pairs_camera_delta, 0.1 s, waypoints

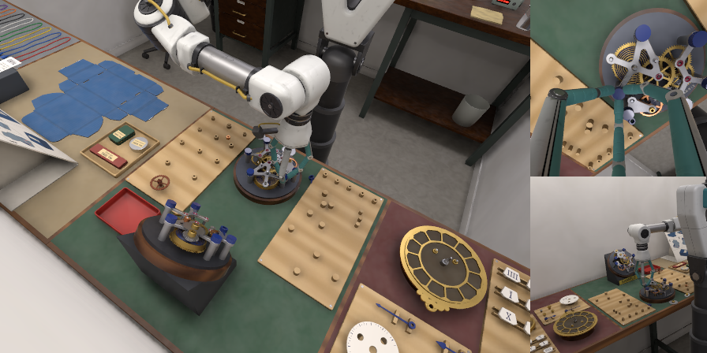R 51 -1 777, -7 61 79, 31 -74 60, 13, tips 0 -13 199, 12 7 199, -11 7 199. Camera 1547, 8 -61 -79

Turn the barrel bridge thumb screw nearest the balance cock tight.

position x=-1 y=-1 z=+0 rotation rx=-0.2 ry=+2.9 rz=+3.5 grip=+22 thumb thumb_x=+0 thumb_y=+27 thumb_z=-11 index index_x=-35 index_y=-22 index_z=-19 middle middle_x=+33 middle_y=-20 middle_z=-18
